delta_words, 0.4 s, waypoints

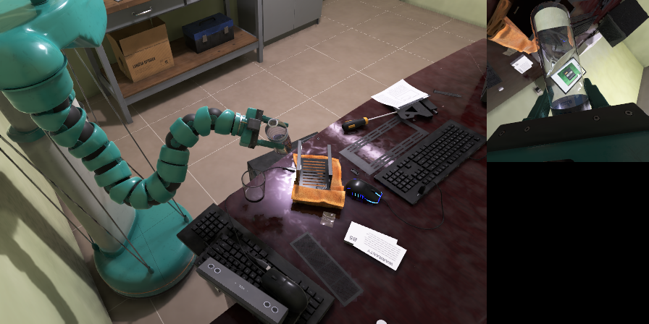R 73 686 737, 95 28 -10, 23 -48 85, 58. Camera 929, -5 73 68, 100 7 0

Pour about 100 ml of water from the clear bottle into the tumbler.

R left 41 down 15 away 58 tipaway 14 ccw 1 tipright 3 close 3
